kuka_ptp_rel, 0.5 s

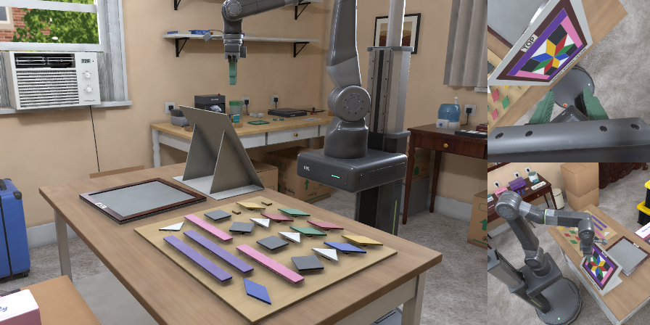R joints 34 13 92 0 75 5, 340 -271 350, 0 0 -100, -63 -77 0, 48. Torso joints 534. Base. Camera 1174 888 428, -59 -77 -25, -80 60 0

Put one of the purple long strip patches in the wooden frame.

PTP_REL {A1 -18.03, A2 0.26, A3 2.94, A4 -0.26, A5 -2.90, A6 24.40}
